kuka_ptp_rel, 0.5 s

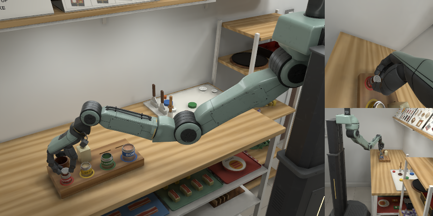R joints -70 49 59 -2 -72 4, 332 747 105, -2 -2 -100, 40 92 -2, 23, tips 20 33 149, 31 74 150, 8 75 150, -13 50 74. Torso joints 638. Base. Camera -670 796 928, 79 -35 -51, -40 -92 2

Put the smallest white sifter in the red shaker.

PTP_REL {A1 0.03, A2 -0.46, A3 -1.85, A4 0.04, A5 2.23, A6 0.05}
GRIP(8.0)
